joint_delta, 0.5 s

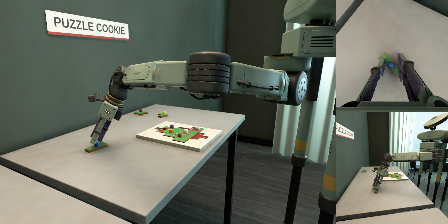R joints -56 100 95 98 106 68 -61, 860 93 46, 47 11 -88, 24 -97 0, 30. Torso joints 617. Base. Camera 421 811 336, 22 -95 -24, -97 -23 0

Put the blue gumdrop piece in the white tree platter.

R502495507501510496494500
